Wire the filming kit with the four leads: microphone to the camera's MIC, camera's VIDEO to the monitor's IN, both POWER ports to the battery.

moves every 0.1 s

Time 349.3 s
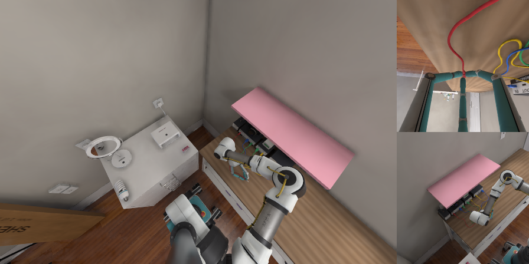C562 R577739288550567445586469540009t500493699i509509698m489507699e584635269

R493497520500475500500
R494497521500475500500
R494497522500474500500e488492506
R494497523500474500500
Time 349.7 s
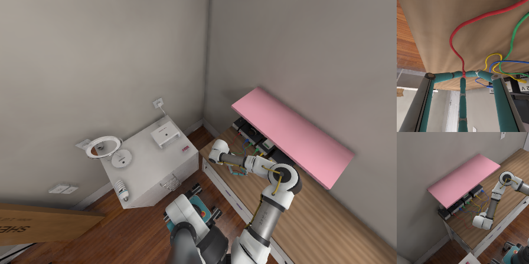C562 R576738296563567461572469563009t500493699i509509698m489507699e580634271

R494497525500474500500
R494498526500475500500
R494498529501475500500
R494498530501475500500
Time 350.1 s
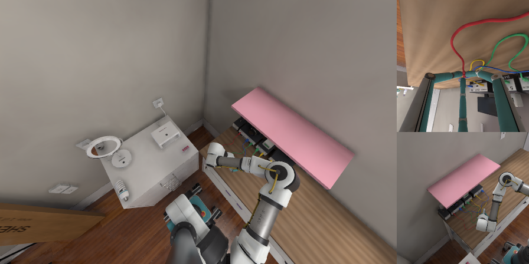C562 R575738306572567480551469580009t500493699i509509698m489507699e577631273

R494498532500474500500
R493499535500474500500e504508500
R493499538500474500500e506509499
R493499541500475500500e510515498
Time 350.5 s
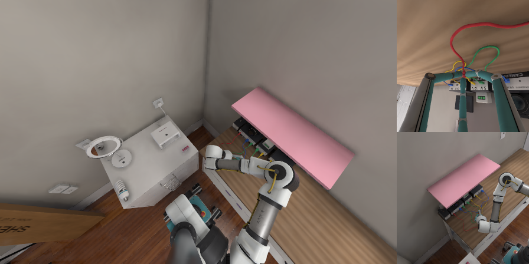C562 R574738318574567501526469591009t500493699i509509698m489507699e577632273

R493499544501474499500e512518497
R492499548501474499500e510518498
R492500554501474500500e511523498
R491500559500475500500e510528499
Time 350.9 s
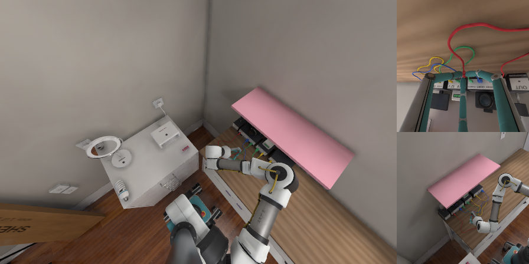C562 R571738335571567522499469595009t500493699i509509698m489507699e579637272

R489502564500477500500e508535501
R488503566501480500500e503541504
R489504568501483499500e494538508
R489504567501487499500e487540511
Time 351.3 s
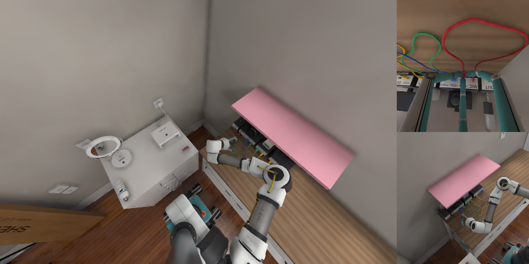C562 R568739354565567536480469593009t500493699i509509698m489507699e580649273

R492505562501491499500e482535512
R496506553501494500500e483535511
R502505540e488532506
R506504528e493525503
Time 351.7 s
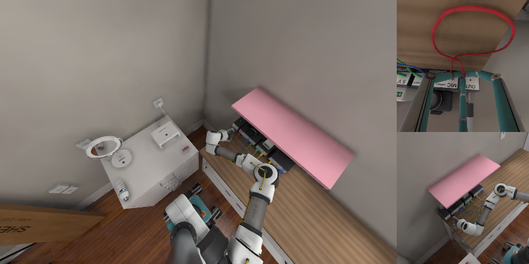C562 R566741375561567543470469590009t500493699i509509698m489507699e575660277

R506502516
R503501507
hold
hold
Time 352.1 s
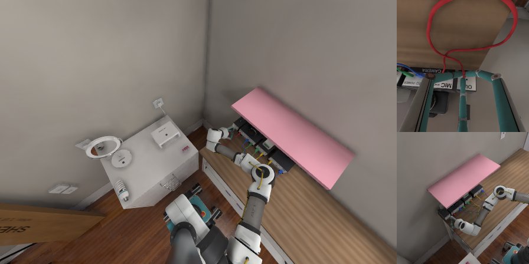C562 R567742379561567544470469590009t500493699i509509698m489507699e574663277

hold
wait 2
R499498502500501500500
R499497505499502501500
R499496507499503501500
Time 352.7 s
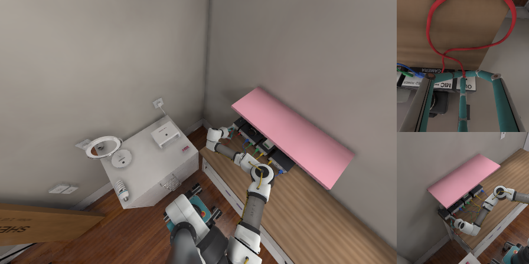C562 R567741380561567543471469590009t500493699i509509698m489507699e573663277

R499496508498504502500
R499497507498504502500
R500498506
R500498504499503501500
